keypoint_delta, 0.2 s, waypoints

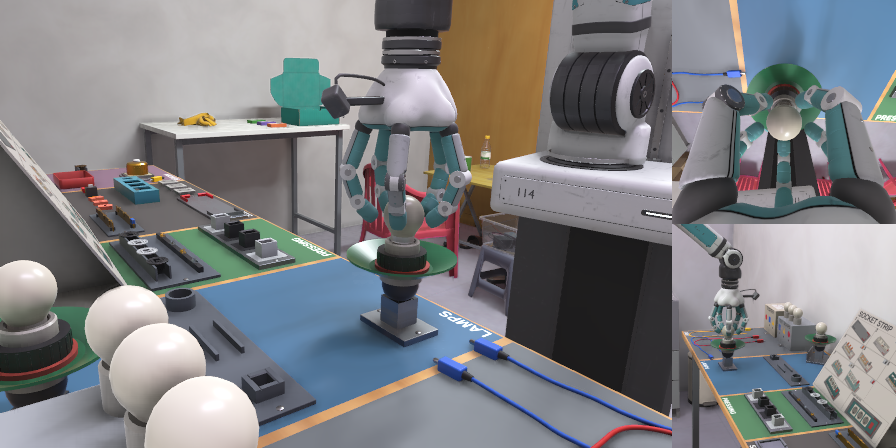R 77 144 568, 0 100 0, 27 0 96, 55, tips 0 -35 146, 34 -11 146, 21 29 147, -21 29 146, -33 -11 146. Camera 289, 0 28 96, 100 -2 0

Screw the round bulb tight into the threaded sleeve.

R500501501535499494466499506t500499501i500500500m500500500r500500501l499499500
